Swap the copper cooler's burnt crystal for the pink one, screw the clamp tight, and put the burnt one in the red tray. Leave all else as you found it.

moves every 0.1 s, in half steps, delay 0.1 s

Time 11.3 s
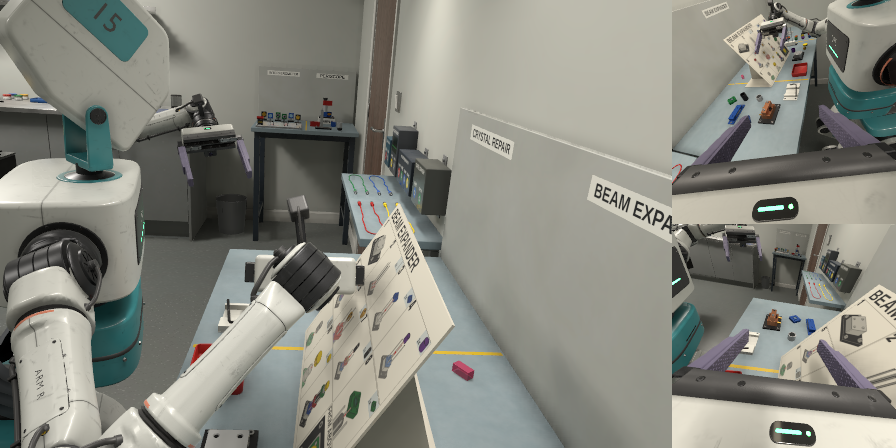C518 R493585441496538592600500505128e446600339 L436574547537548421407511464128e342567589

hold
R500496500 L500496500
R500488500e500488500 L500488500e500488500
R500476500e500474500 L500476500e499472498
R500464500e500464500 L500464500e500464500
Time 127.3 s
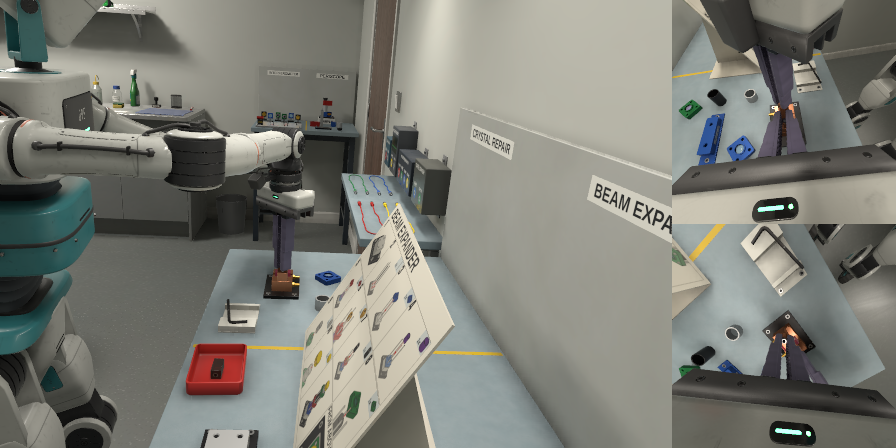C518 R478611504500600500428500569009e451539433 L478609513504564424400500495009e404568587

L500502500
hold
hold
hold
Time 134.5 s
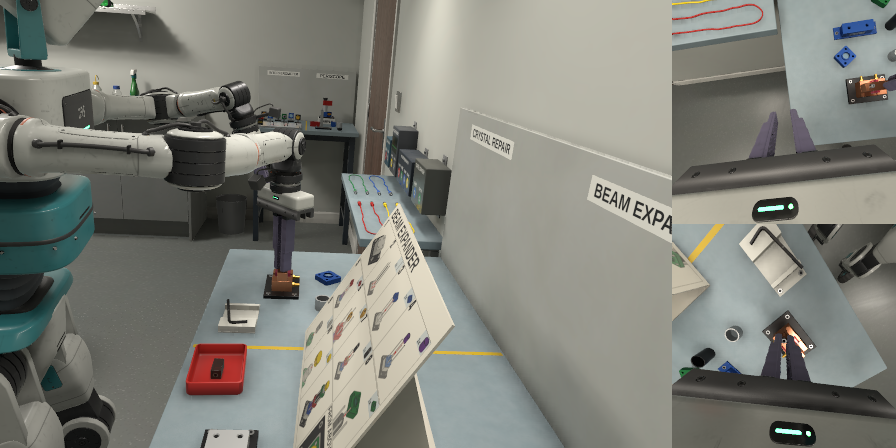C518 R478611504500600500428500569009e451539434 L464590570534594502507500400025e381542612

R500500500500508500500
R500500500500550500500
R500500500500594500500
R500500500500612500500
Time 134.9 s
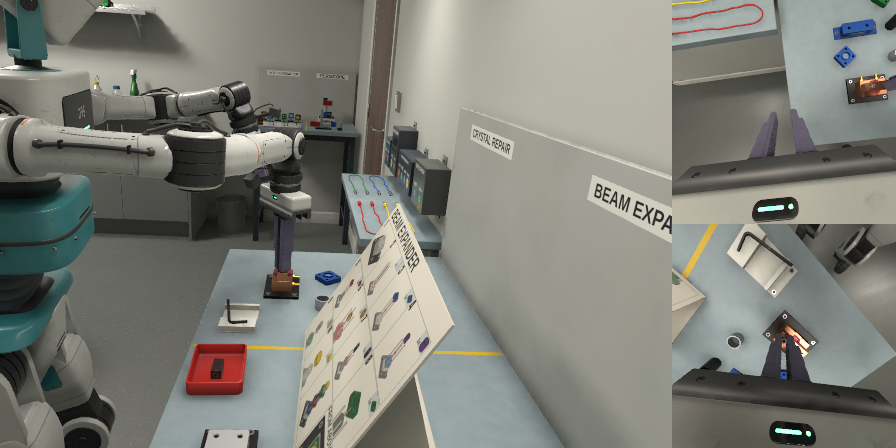C518 R478611504500600500448500586009e451539434 L464590570534594502507500400025e381542612

R500500500500614500500
R500500500500616500500
R500500500500616500500
R500500500500616500500
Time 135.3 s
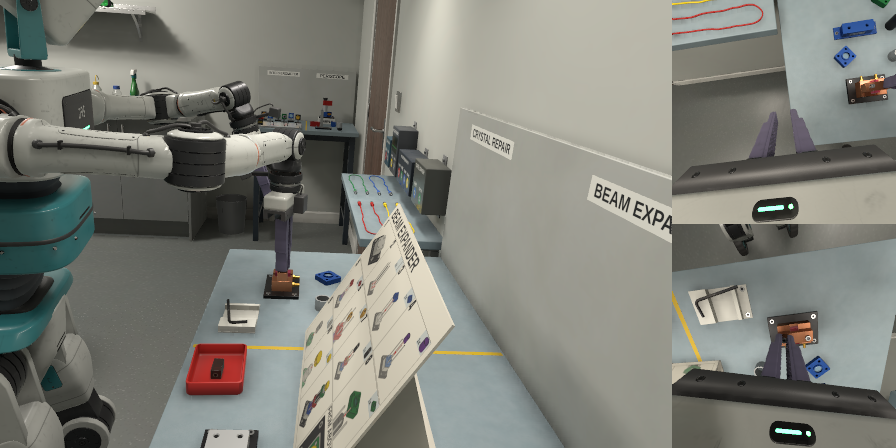C518 R478611504500600500533500594009e451539434 L464590570534594502507500400025e381542612

R500500500500616500500
R500500500500616500500
R500500500500616500500
R500500500500616500500
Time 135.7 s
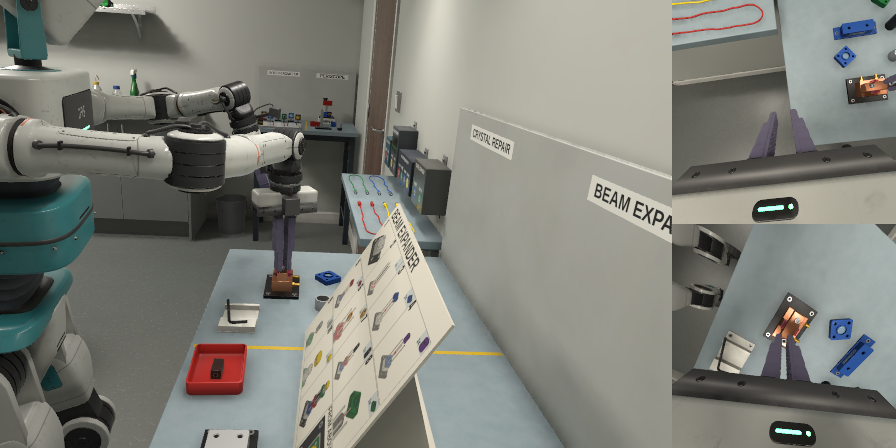C518 R478611504500600500594500534009e451540434 L464590570534594502507500400025e381542612

R500500500500616500500
R500500500500616500500
R500500500500614500500
R500500500500614500500
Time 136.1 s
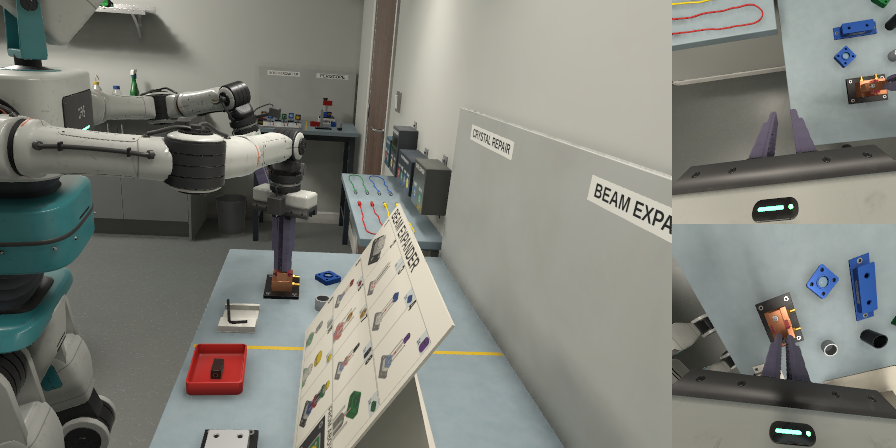C518 R478611504500600500586500448009e451540434 L464590570534594502507500400025e381542612

R500500500500616500500e501492502
R500500500500616500500 Le500500500
R500500500500616500500
R500500500500616500500
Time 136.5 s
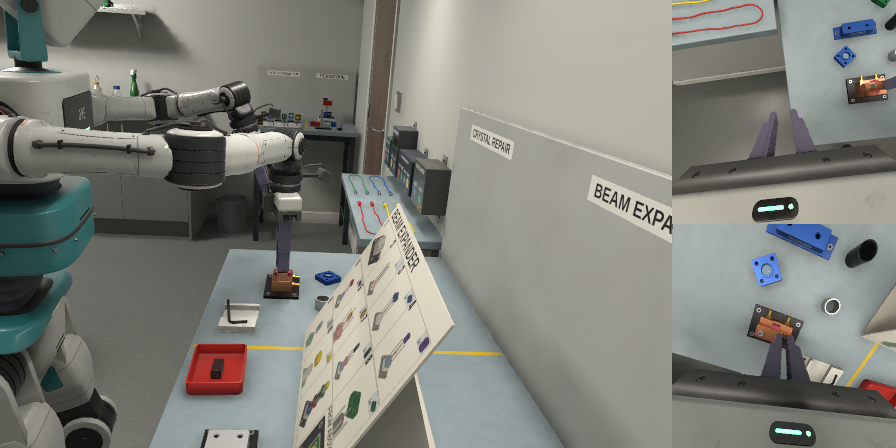C518 R478611504500600500515500401009e451539434 L464590570534594502507500400025e381543612

R500500500500616500500
R500500500500616500500
R500500500500616500500
R500500500500616500500
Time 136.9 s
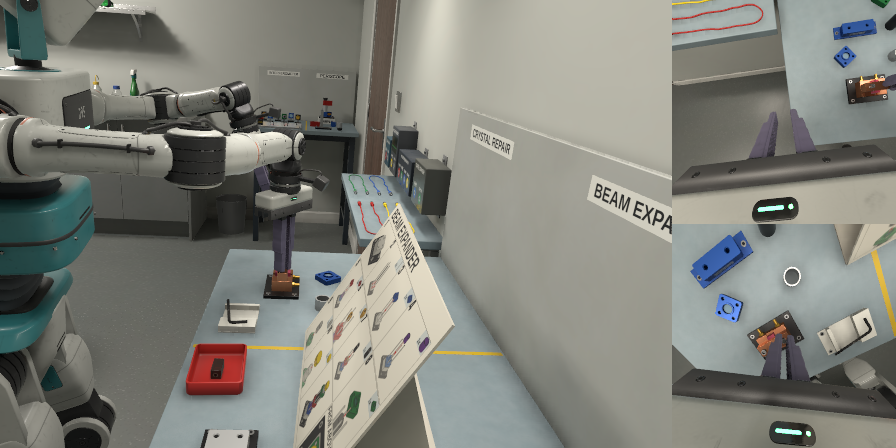C518 R478611504500600500432500426009e451539434 L464590570534594502507500400025e381542612

R500500500500608500500
R500500500500566500500
R500500500500522500500
hold
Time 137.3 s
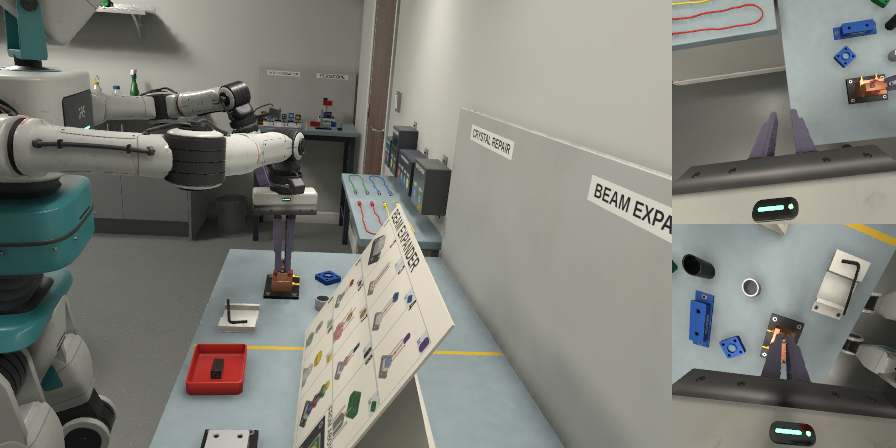C518 R478612504500600500402500480009e451539434 L464590570534594502507500400025e381542612

hold
R500500500500500500510
R500500500500500500507
hold
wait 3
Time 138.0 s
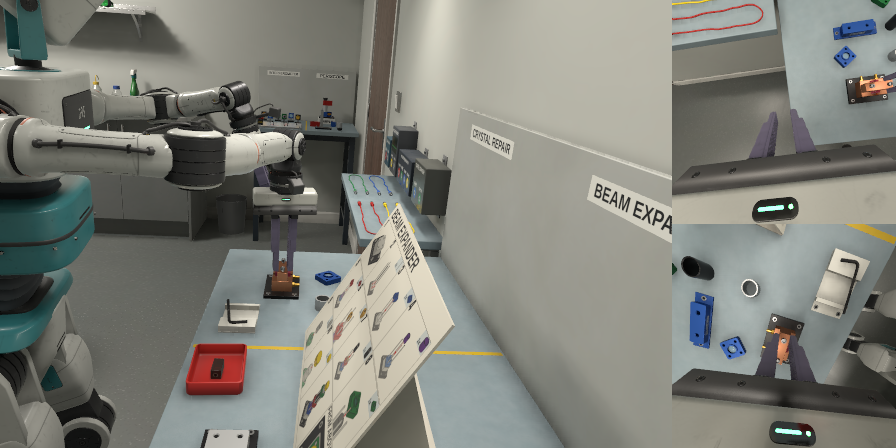C518 R478612504500600500402500481018e451539434 L464590570534594502507500400025e381542612

R500500500500474500500
R500500500500426500500
R500500500500394500500
R500500500500386500500
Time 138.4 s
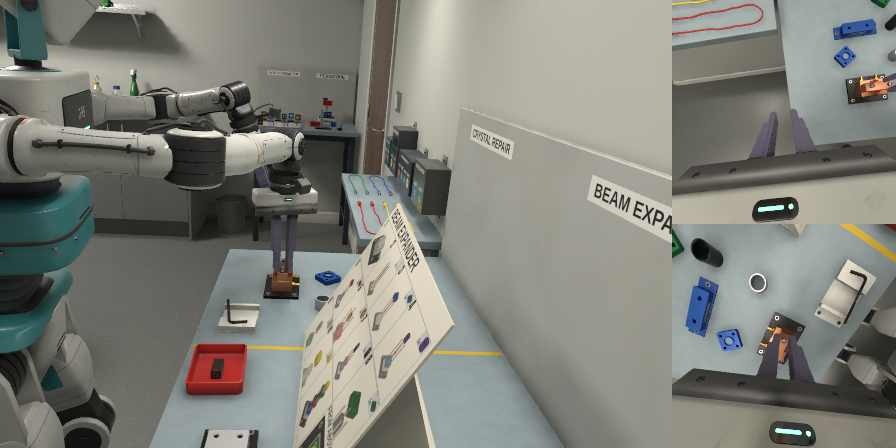C518 R478612504500600500410500456016e451539434 L464590570534594502507500400025e381542612

R500500500500384500500
R500500500500384500500
R500500500500384500500
R500500500500384500500
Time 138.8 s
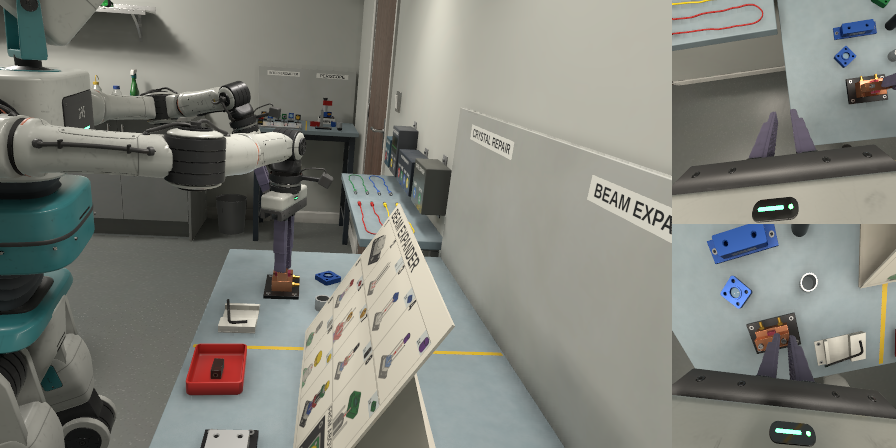C518 R478611504500600500477500403016e451539434 L464590570534594502507500400025e381542612

R500500500500384500500
R500500500500384500500
R500500500500384500500
R500500500500384500500
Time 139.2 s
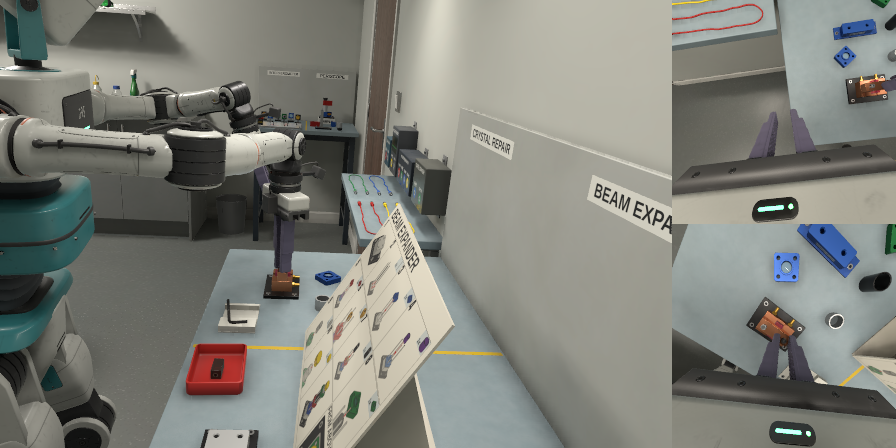C518 R478612503500600500561500421016e451539434 L464590570534594502507500400025e381542612

R500500500500386500500
R500500500500386500500
R500500500500384500500
R500500500500384500500
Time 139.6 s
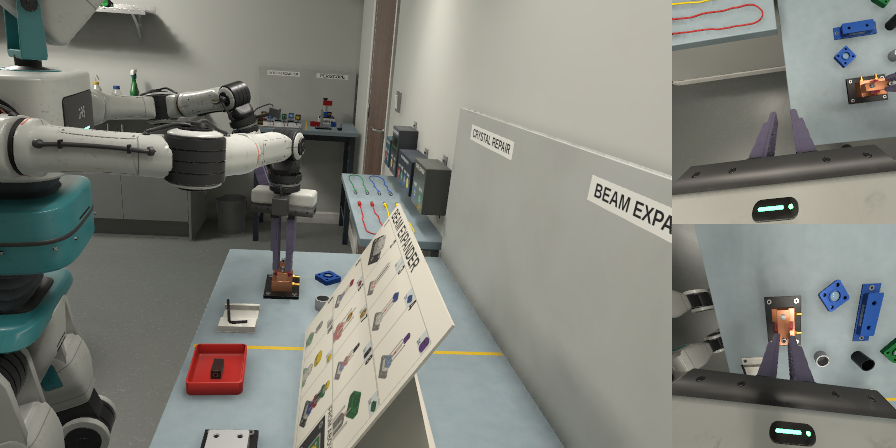C518 R478612504500600499600500497016e451539434 L464590570534594502507500400025e381542612

R500500500500384500500
R500500500500384500500
R500500500500384500500
R500500500500384500500
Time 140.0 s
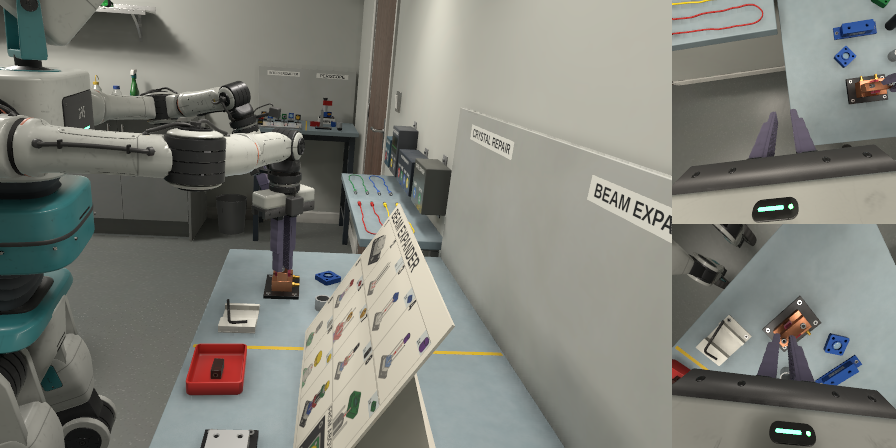C518 R478612504500600500565500576016e451539433 L464590570534594502507500400025e381542612

R500500500498386501500
R500500500498386501500
R500500500500384500500
R500500500500384500500
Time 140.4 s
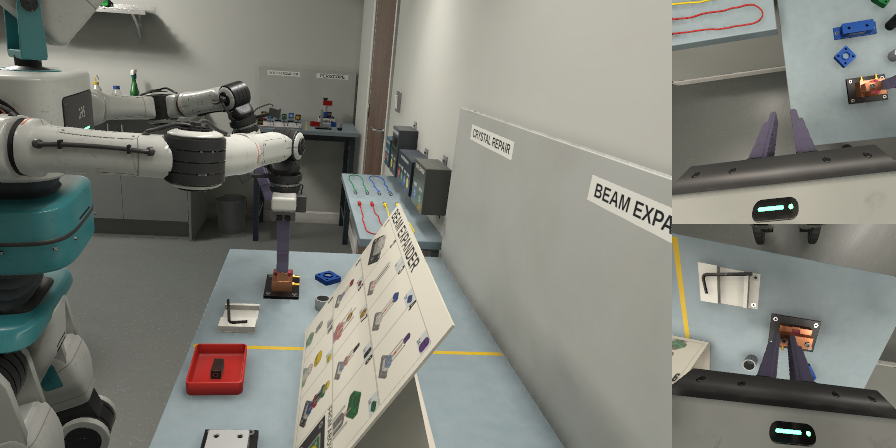C518 R478612504500600500483500598016e451539434 L464590570534594502507500400025e381542612

R500500500500410500484
R500500500500458500500
R500500500500490500500
hold
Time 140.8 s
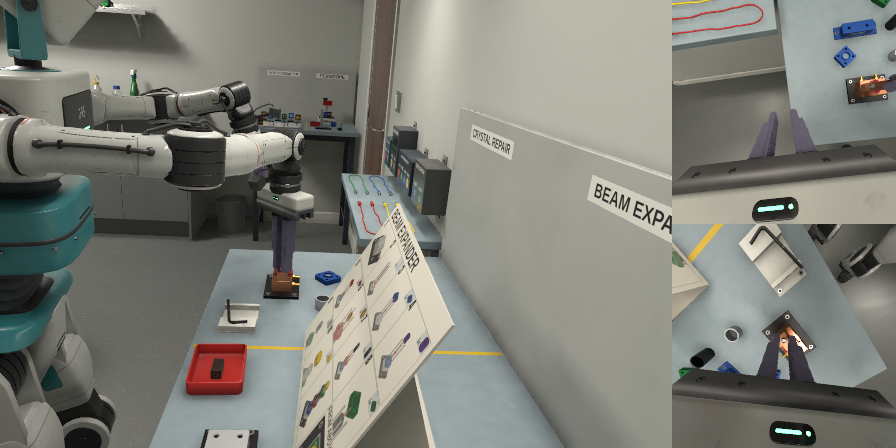C518 R478612504500600500428500569016e451539434 L464590570534594502507500400025e381542612

hold
hold
R500500500500526500500
R500500500500574500500
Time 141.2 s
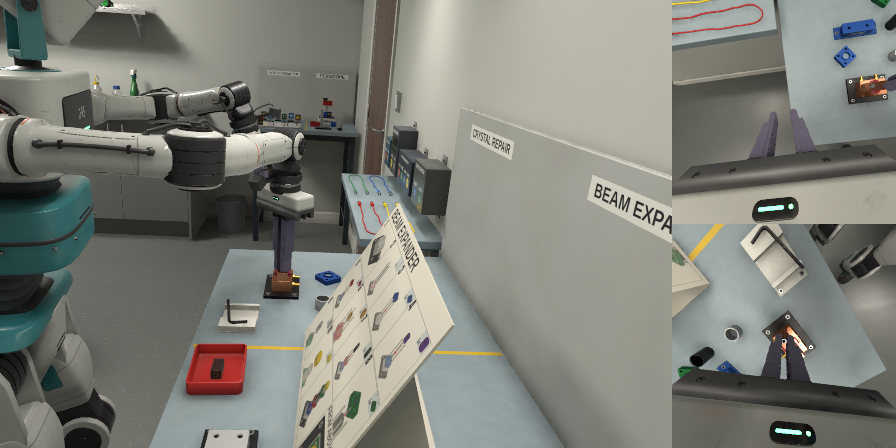C518 R478612504500600500428500569009e451539434 L464590570534594502507500400025e381542612

R500500500500606500500
R500500500500614500500
R500500500500616500500
R500500500500616500500
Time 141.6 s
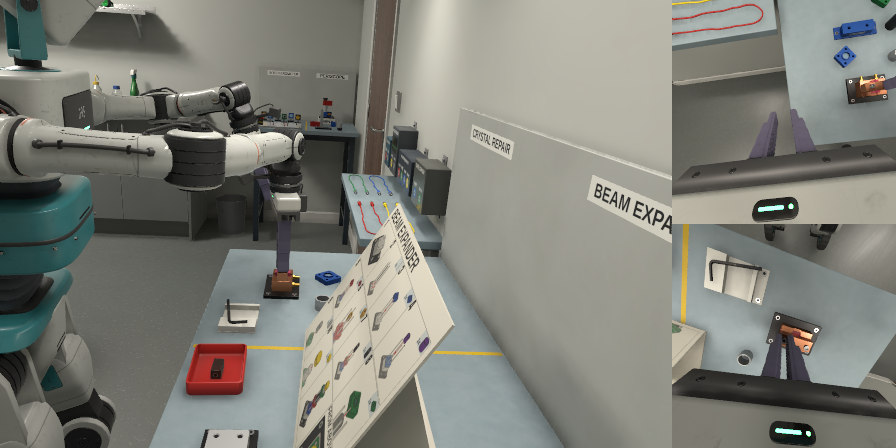C518 R478612504500600500489500599009e451539434 L464590570534594502507500400025e381542612

R500500500500616500500
R500500500500616500500
R500500500500616500500
R500500500500616500500
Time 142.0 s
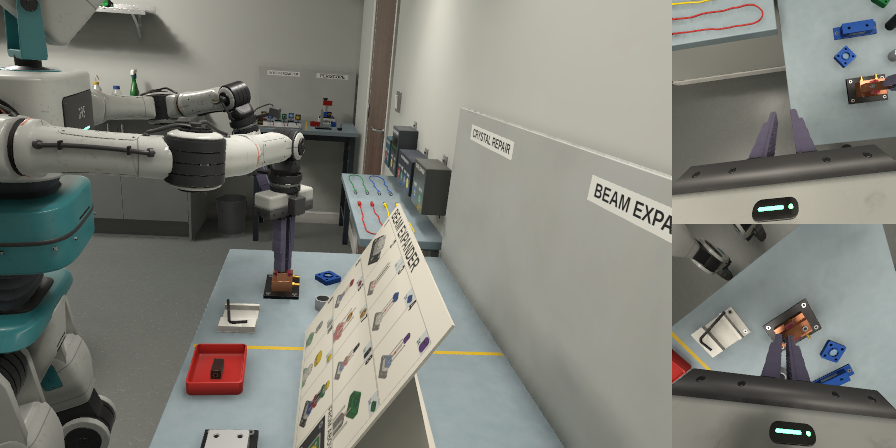C518 R478612504500600500570500571009e451539434 L464590570534594502507500400025e381542612

R500500500500614500500
R500500500500614500500
R500500500500616500500
R500500500500616500500
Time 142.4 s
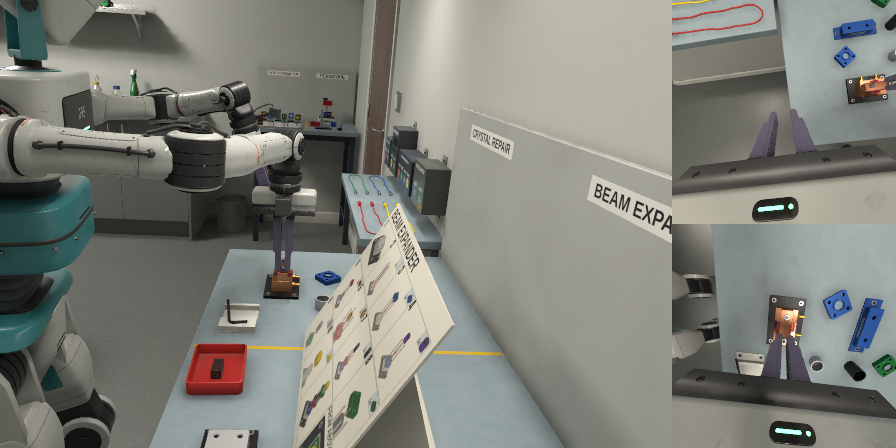C518 R478612504500600500600500491009e451540434 L464590570534594502507500400025e381542612

R500500500500616500500
R500500500500616500500
R500500500500616500500
R500500500500616500500
